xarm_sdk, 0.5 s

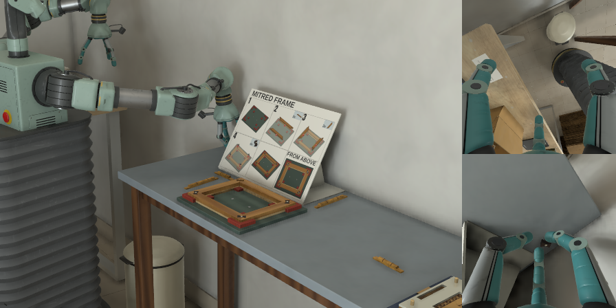R 642 -354 55, 14 -9 -99, 99 7 13, 25, tips 0 -20 146, 17 10 147, -18 10 146. L 521 242 291, 0 0 -100, 0 -100 0, 142, tips 0 82 147, 71 -41 147, -71 -41 147. Base. Camera -1089 -1974 816, 69 65 -32, 68 -73 1
right.set_servo_cartesian([642.0, -353.9, 55.2, 172.3, 5.6, 93.0])
right.set_gripper_position(147)
right.move_thumb(0.0, -20.4, 146.5)
right.move_index(17.3, 10.0, 146.9)
right.move_middle(-17.7, 10.3, 146.4)
left.set_servo_cartesian([521.2, 242.4, 291.2, -180.0, 0.1, 0.0])
left.set_gripper_position(850)
left.move_thumb(0.0, 82.0, 146.6)
left.move_index(71.1, -41.1, 146.5)
left.move_middle(-71.1, -41.0, 146.5)
base.move(0.0, 0.0, 0.0)

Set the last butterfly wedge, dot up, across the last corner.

right.set_servo_cartesian([674.5, -379.5, 33.4, 171.4, 6.0, 92.4])
right.set_gripper_position(148)
right.move_thumb(0.0, -20.4, 146.7)
right.move_index(17.3, 10.1, 146.9)
right.move_middle(-17.9, 10.2, 146.8)
left.set_servo_cartesian([521.4, 242.5, 291.1, -180.0, 0.1, 0.0])
base.move(0.0, 0.1, 0.0)
